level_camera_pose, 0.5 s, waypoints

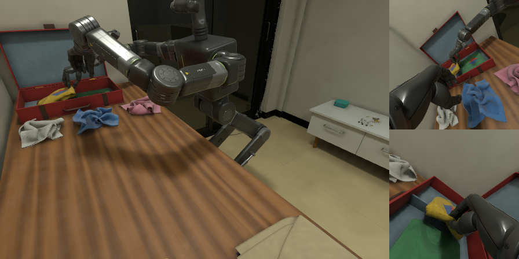R -666 375 1098, -32 92 -21, -77 -38 -51, 3, tips 13 35 125, 22 52 126, 3 53 127, -13 48 122, -28 49 109. L -421 229 845, -15 97 19, 62 24 -74, 30, tips 15 -24 124, 21 -69 125, 4 -69 125, -12 -70 122, -28 -72 109. Base. Camera 471, 0 51 86, 100 0 0
R334594524468592479423462449003t500500500i500500500m500500500r500500500l500500500 L395557461485597519562524426030t500500500i500500500m500500500r500500500l500500500 B500500500

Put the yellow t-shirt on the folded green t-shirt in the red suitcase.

R358597539477596485419473448000t504520493i498487495m501492496r500500499 L395557461484597519562524426031t500501500l499501501
